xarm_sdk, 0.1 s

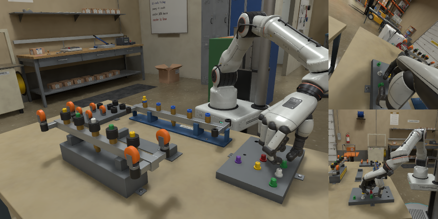R 499 562 35, 8 -2 -100, 97 -22 8, 12, tips 24 43 155, 25 91 156, 9 61 105, -14 57 94, -31 56 84. Base. Camera 1085 815 402, -56 -76 -33, -79 61 -5
arm.set_servo_cartesian([498.9, 562.4, 35.0, 175.2, 0.2, 77.3])
arm.set_gripper_position(76)
arm.move_thumb(24.0, 42.6, 155.0)
arm.move_index(24.8, 90.6, 156.2)
arm.move_middle(8.9, 61.4, 104.9)
arm.move_ring(-13.9, 56.7, 93.7)
arm.move_little(-30.6, 55.8, 84.4)
base.move(0.0, 0.0, 0.0)

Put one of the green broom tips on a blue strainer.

arm.set_servo_cartesian([498.4, 562.5, 25.9, 175.1, 0.1, 77.3])
arm.set_gripper_position(78)
arm.move_index(24.7, 91.1, 156.0)
arm.move_middle(8.9, 61.6, 105.3)
arm.move_ring(-13.9, 56.6, 93.7)
arm.move_little(-29.8, 55.9, 83.9)
base.move(-0.1, -0.2, 0.0)
